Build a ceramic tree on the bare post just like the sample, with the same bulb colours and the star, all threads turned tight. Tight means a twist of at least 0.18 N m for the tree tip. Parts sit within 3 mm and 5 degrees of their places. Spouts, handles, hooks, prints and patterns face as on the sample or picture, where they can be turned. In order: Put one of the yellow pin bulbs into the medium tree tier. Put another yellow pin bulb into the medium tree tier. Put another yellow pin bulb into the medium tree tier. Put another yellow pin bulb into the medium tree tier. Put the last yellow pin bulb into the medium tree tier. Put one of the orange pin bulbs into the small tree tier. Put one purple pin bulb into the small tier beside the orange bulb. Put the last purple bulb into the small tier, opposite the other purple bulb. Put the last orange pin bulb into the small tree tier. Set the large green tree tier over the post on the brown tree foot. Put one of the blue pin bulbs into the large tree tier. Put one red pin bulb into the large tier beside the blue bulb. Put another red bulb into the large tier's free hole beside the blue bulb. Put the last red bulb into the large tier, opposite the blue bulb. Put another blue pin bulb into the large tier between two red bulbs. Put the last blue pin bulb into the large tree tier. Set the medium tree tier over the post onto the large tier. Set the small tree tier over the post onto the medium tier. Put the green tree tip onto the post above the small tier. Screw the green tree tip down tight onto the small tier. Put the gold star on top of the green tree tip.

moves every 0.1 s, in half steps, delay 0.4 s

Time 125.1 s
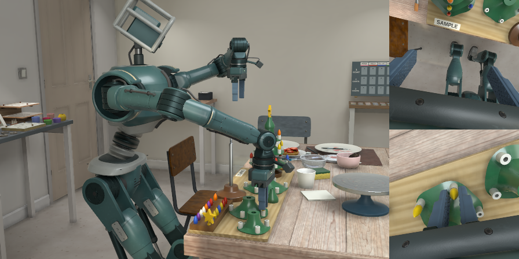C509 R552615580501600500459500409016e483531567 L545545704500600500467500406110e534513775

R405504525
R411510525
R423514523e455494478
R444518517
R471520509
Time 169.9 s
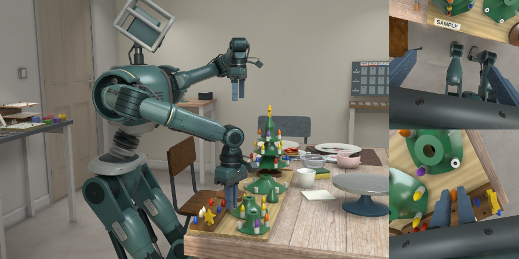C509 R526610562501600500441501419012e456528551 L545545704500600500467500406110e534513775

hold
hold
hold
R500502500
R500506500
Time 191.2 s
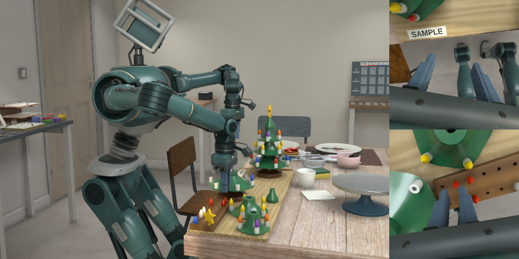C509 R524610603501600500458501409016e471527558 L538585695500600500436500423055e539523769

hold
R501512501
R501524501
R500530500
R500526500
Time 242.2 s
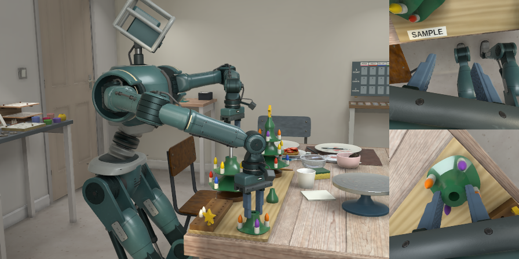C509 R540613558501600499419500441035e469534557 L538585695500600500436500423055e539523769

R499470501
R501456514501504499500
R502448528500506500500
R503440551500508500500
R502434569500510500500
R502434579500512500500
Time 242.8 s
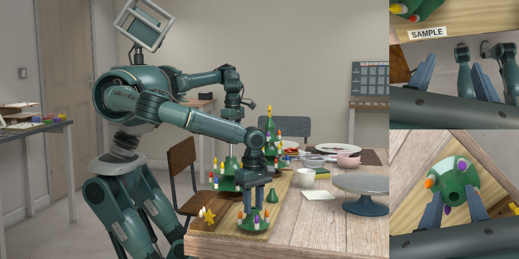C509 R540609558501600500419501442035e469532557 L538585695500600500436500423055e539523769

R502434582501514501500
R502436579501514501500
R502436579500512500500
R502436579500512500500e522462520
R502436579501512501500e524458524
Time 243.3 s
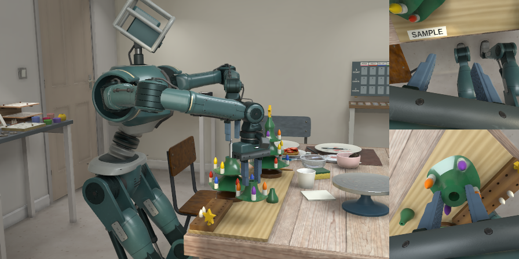C509 R541592575502600500414501450035e468525557 L538585695500600500436500423055e539523769

R499434579500512500500
R496434580500512500500
R494434578500514500500
R489436579500514500500
R480436576500512500500
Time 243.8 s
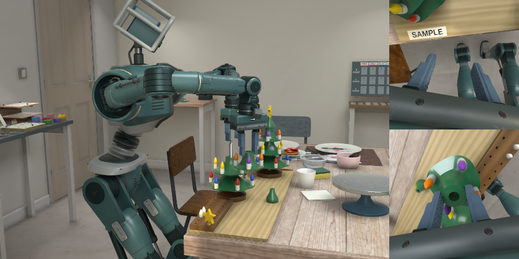C509 R542575597501600500408501461035e474515562 L538585695500600500436500423055e539522769

R473438572501512501500
R468452566501510501500
R468470557500508500500
R472500540500508500500
R482526527500506500500e503498503
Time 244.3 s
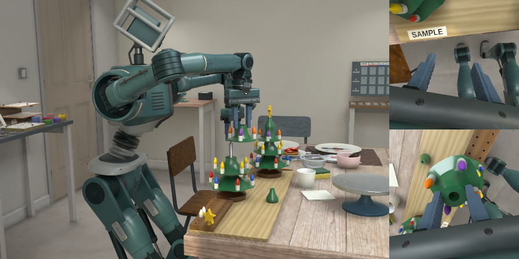C509 R538557619501600500404501472035e480505570 L538585695500600500436500423055e539522769

R492534512501504501500e503504500
R499526504
R500514500
hold
hold
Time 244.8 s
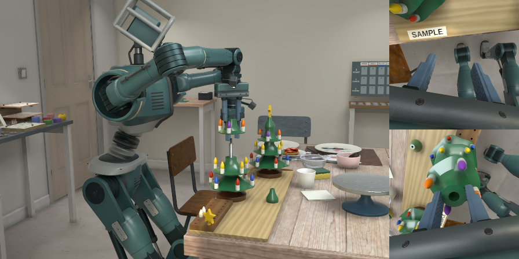C509 R531555631501600500402501480035e482500574 L538585695500600500436500423055e539522769

hold
R500502500501502499500
R499506501
R500510500
R500510500
R500510500
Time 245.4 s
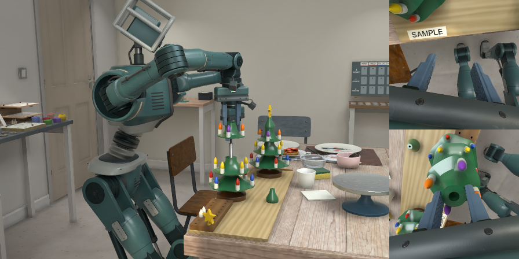C509 R531558631501600500402501480035e482501574 L538585695500600500436500423055e539522769

R500510500
R500512500
R500512500
R499510499
R499510499
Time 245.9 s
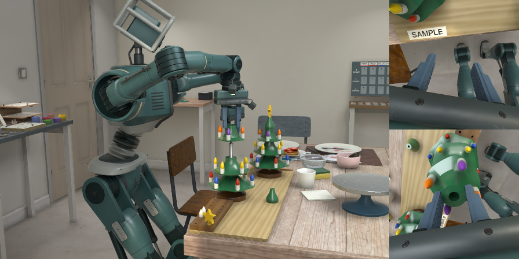C509 R531561631501600501402501481035e482503573 L538585695500600500436500423055e539522769

R500510500
R500510500
R499506501
hold
hold
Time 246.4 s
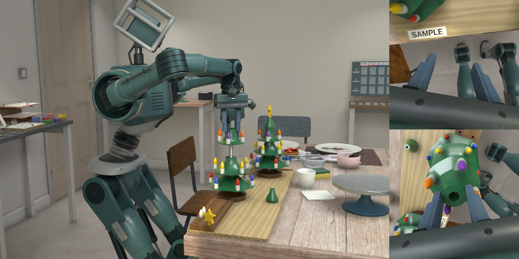C509 R531564631501600501402501481035e483504573 L538585695500600500436500423055e539522769

R501512501
R501526501
R500534500
R500538500
R500534500
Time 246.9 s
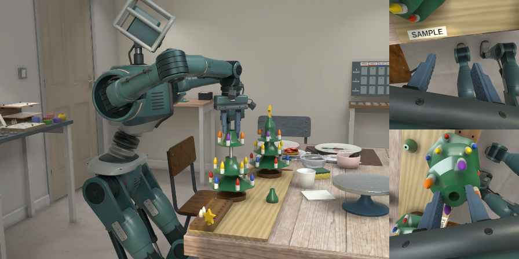C509 R531565631501600501402501481035e483505573 L538585695500600500436500423055e539522769

R500524500
R500514500
R500508500
R500504500
hold
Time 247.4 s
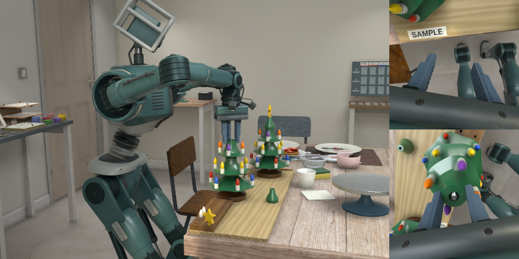C509 R531575631501600501402501481035e485509573 L538585695500600500436500423055e539522769

hold
R500500500500500500510
hold
hold
hold
R500498500
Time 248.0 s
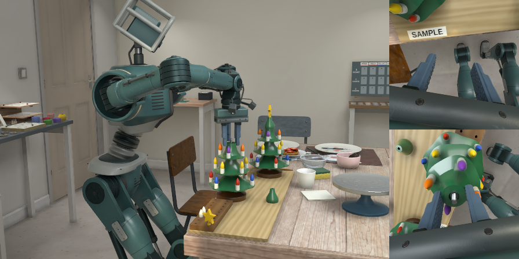C509 R531576631501600501402501481035e485510572 L538585695500600500436500423055e539522769

R500484500
R501468499
R504460490
R509460481500500500507
R521484465e490492493
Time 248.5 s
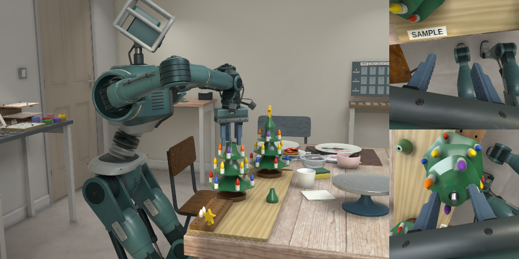C509 R531576631501600501402501481045e485510572 L538585695500600500436500423055e539522769

R538510451
R560532454
R579544466
R585548483
R583550491
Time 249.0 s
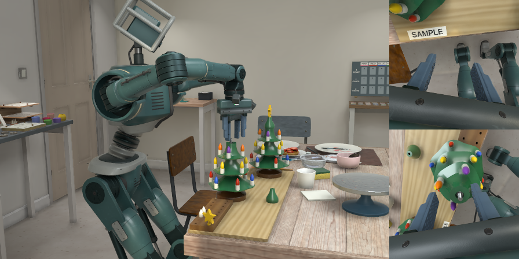C509 R535568625501600501402501481052e483507571 L538585695500600500436500423055e539522769

R572560495499500499500
R561572498
R547586499
R533594500
R521590500
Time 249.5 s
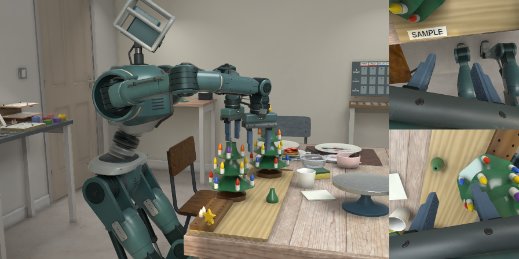C509 R556581618500600501402501481052e491515577 L538585695500600500436500423055e539522769

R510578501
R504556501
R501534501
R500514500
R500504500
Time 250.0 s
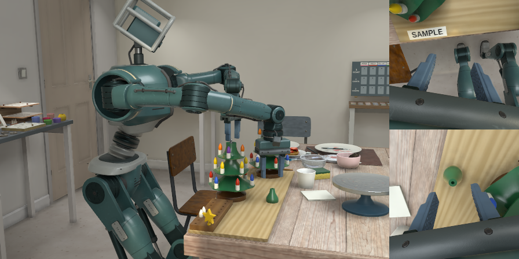C509 R566604617501600500402501481052e499529586 L538585695500600500436500423055e539522769

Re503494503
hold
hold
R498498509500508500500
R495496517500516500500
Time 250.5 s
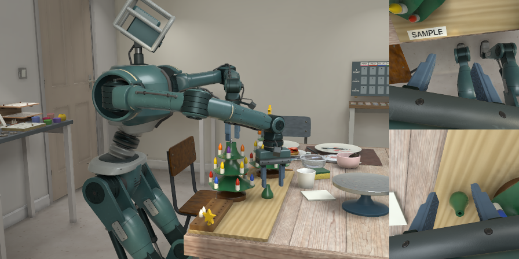C509 R566611617501600500402501481052e500534587 L538585695500600500436500423055e539522769

R495494520500526500500
R497494519500532500500
R498496517500534500500
R497498516500534500500
R497498516500534500500
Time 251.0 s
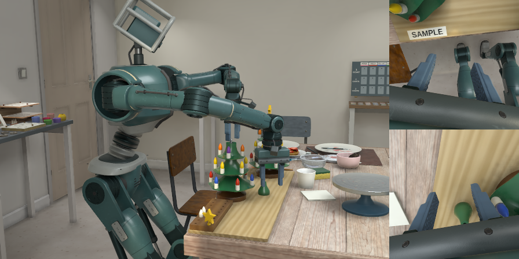C509 R565610620501600500401501489052e500533588 L538585695500600500436500423055e539523769

R497496516500534500500
R497496516500534500500
R498496514500534500500
R499496516500534500500
R498498517500532500500
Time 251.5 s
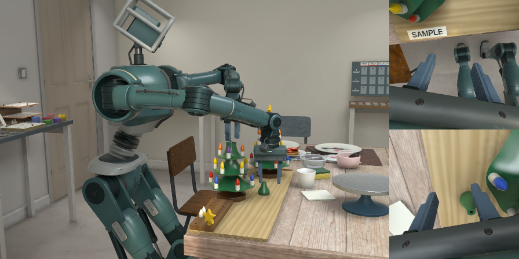C509 R565609624501600500402501522052e501532590 L538585695500600500436500423055e539523769

R497498516500532500500
R497500516500534500500
R497502516500534500500
R497504516500534500500
R498510511500526500500
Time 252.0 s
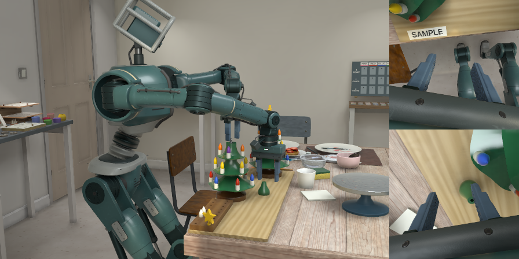C509 R564608629501600500415501552052e502531591 L538585695500600500436500423055e539523769

R499514507500518500500
R499510501
hold
hold
hold
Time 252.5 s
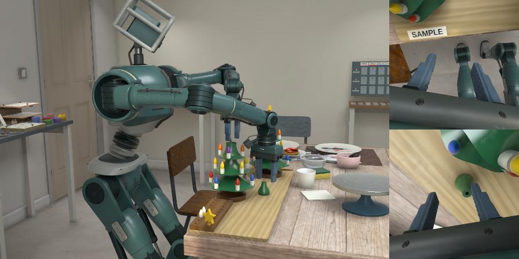C509 R563610633501600500433501574052e503531593 L538585695500600500436500423055e539523769

R499496507500504500500
R498492517500510500500
R496490523500518500500
R494494524500524500500
R497504516500520500500
R499512507500510500500
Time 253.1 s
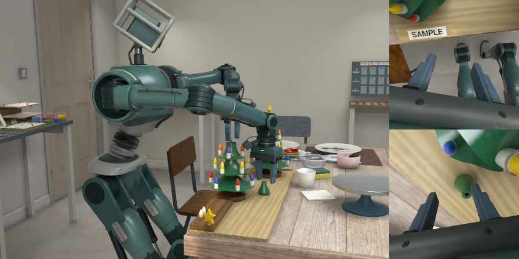C509 R563610633501600500436501576052e503531594 L538585695500600500436500423055e539523769

R499510501
hold
hold
hold
R500524500e503504505
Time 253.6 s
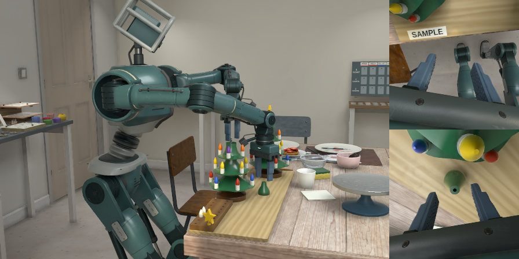C509 R562610638501600500449501586052e504531596 L538585695500600500436500423055e539523769

R501546499e503520511
R501552501
R500548500
R500536500501502499500
R500520500
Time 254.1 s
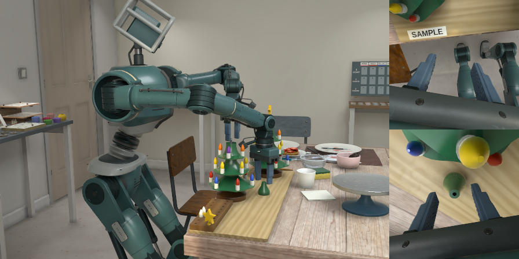C509 R562614638501600500449501586052e505532597 L538585695500600500436500423055e539523769

R500508500500500500500
hold
hold
R500500500500500500493
hold
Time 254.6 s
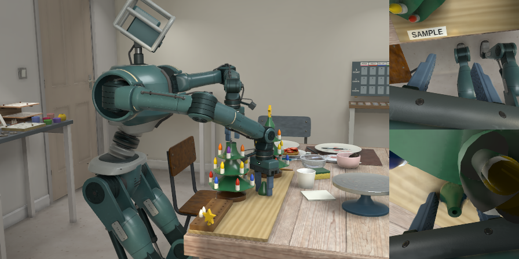C509 R562624638501600500449500586052e505538599 L538585695500600500436500423055e539522769

hold
R500500500500500500493
hold
hold
hold
R500500500500500500493
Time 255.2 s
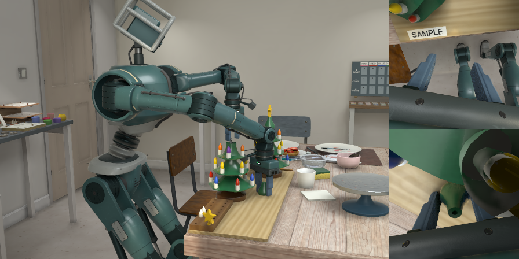C509 R562624638501600500449500586045e505538599 L538585695500600500436500423055e539522769

R500500500500500500504
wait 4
R500486500
R500470500500498500500
R500456500500490500500
R500448500500480500500
R500442500500470500500
R500440500500464500500
R500442500500462500500
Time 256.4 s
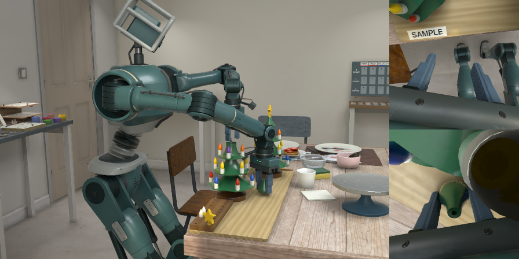C509 R562620638501600500448500586042e505537598 L538585695500600500436500423055e539522769

R496442499500464500500
R493442499500464500500
R491442498499462501500
R490442496499462501500
R486442498500464500500
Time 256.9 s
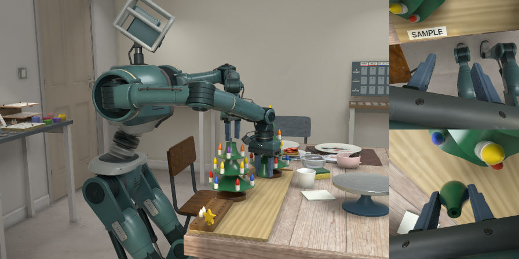C509 R562605638502600500426501568042e504528595 L538585695500600500436500423055e539522769

R480446495501464501500
R476448494501464501500
R471450493500464500500
R467452492500464500500
R464456489499464501500
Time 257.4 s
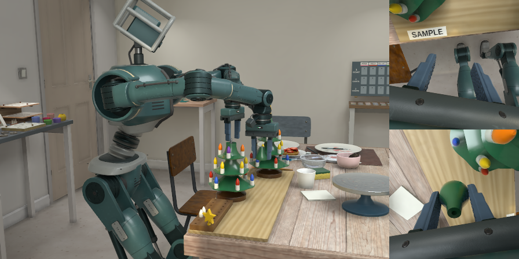C509 R559589637502600500407501538042e501520591 L538585695500600500436500423055e539522769

R458460490499462501500e475472475
R456462490500462500500
R454464488500464500500
R453468487500464500500
R451472489499464501500
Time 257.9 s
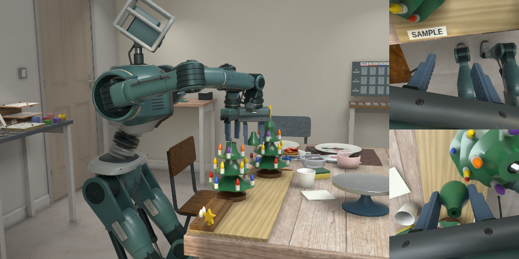C509 R551575635501600500400501504042e496513584 L538585695500600500436500423055e539522769

R451482489500466503500
R457494488501470501500
R473508492500478500500
R489518498500488500500
R496514502
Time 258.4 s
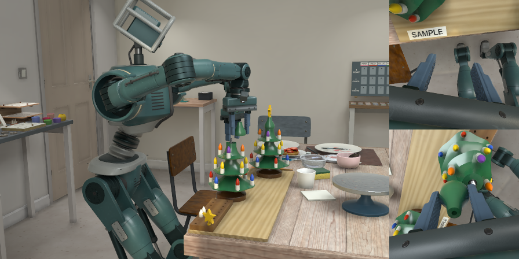C509 R538566632502600500405502468042e488508576 L538585695500600500436500423055e539523769

hold
R500500500500500500500
hold
hold
R500504500
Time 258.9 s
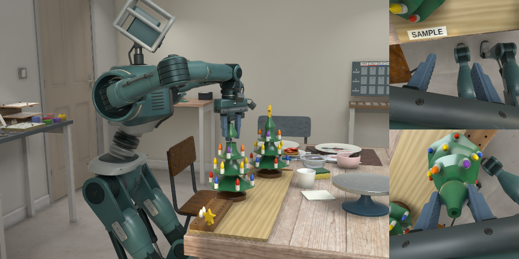C509 R531568631501600501412501452042e484509572 L538585695500600500436500423055e539523769

R501506499
R501510499
R500512500
R500512500
R500510500
R500510500
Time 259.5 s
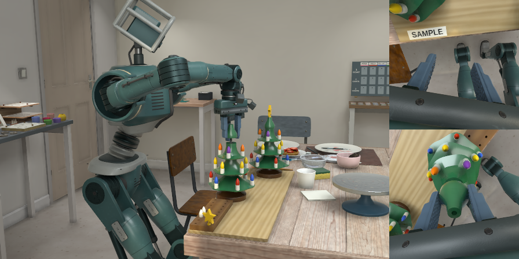C509 R531569631501600501412501452042e484510572 L538585695500600500436500423055e539523769

R500510500
hold
hold
hold
hold
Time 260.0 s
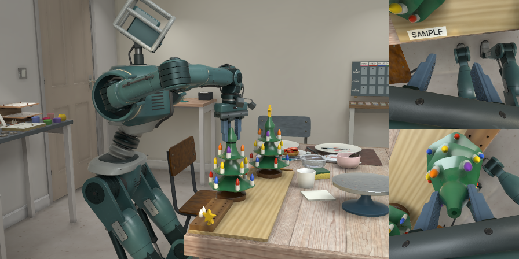C509 R531572631501600501412501452042e485511572 L538585695500600500436500423055e539523769

R500500500500542500500e500492503
R500502500500586500500
R500502500500600500500e499486504
R500504500501600501500
R501504501501602501500e497482506
R501506501500602500500
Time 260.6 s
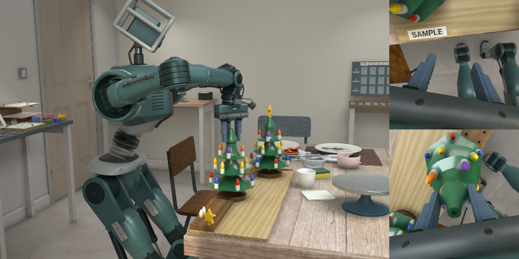C509 R531572631501600501404501473042e485511572 L538585695500600500436500423055e539522769

R500506500500602500500
R500506500501602501500
R501506501501602501500
R501506501501602501500e499480510
R501506501501602501500
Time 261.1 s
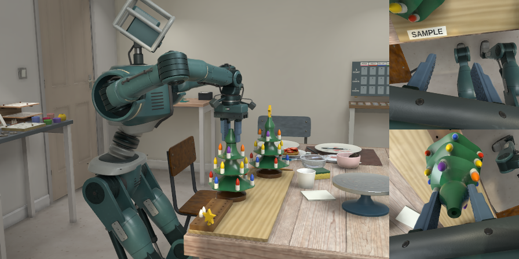C509 R531572631501600501422501563042e484506573 L538585695500600500436500423055e539522769

R501506499501602501500
R501506499501602501500
R501506499501602501500
R501506499501602501500
R501506499501602501500e499478516
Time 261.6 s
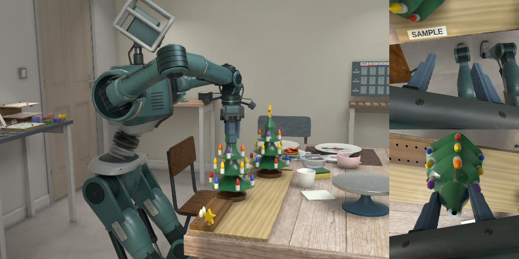C509 R531573631502600501508499600042e483501575 L538585695500600500436500423055e539522769

R501506499501602501500
R501504499500602500500
R501504499500600500500
R501502499500600500500
R501502499500602500500
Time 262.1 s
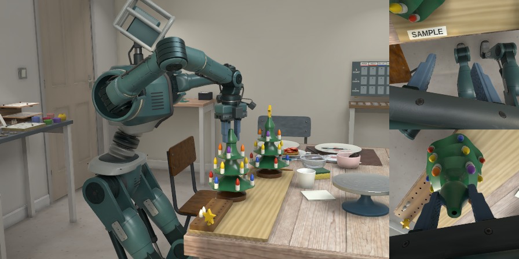C509 R531573631501600501587499550042e483496577 L538585695500600500436500423055e539522769

R501500499500596500500
R501500499500558500500
R501500499500520500500
hold
hold
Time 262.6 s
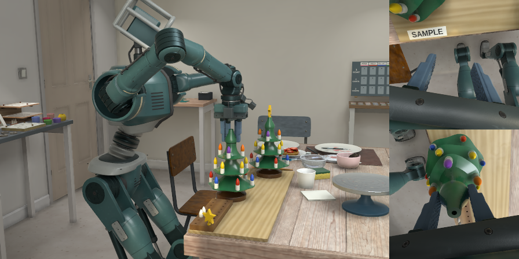C509 R531573631501600501591499458042e482490581 L538585695500600500436500423055e539522769

R500500500500500500510
R500500500500500500506
hold
R500500500
R500500500501492501500
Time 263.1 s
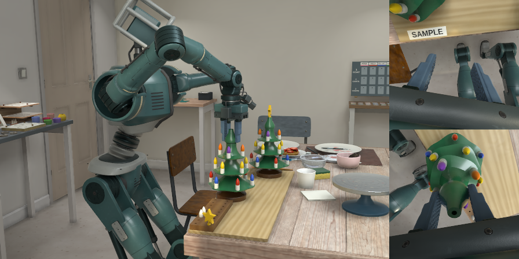C509 R531573631501600501582499443042e481488583 L538585695500600500436500423055e539522769

R500500500500456500500
R500500500500418500500
R500500500500402500500e505522486
R500500500500400500500
R500500500500398500500
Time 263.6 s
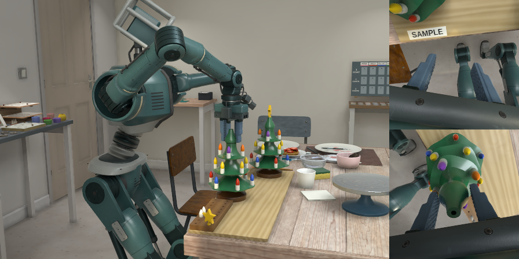C509 R532573631501600501586500449048e481489583 L538585695500600500436500423055e539522769

R500502500500398500500
R500502500501398499500
R500500500501398499500e501516490
R499500499499398499500
R500500500499398499500
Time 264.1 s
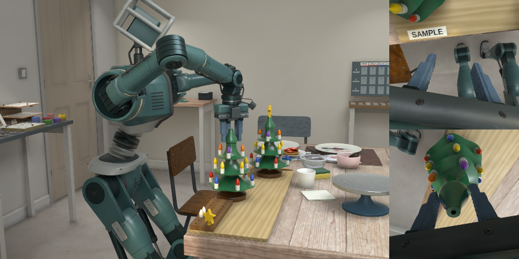C509 R531573631501600501592499538048e482495578 L538585695500600500436500423055e539522769

R500500500500398500500
R500500500500398500500
R500500500500398500500
R500500500500398500500e503514494
R500500500501400499500
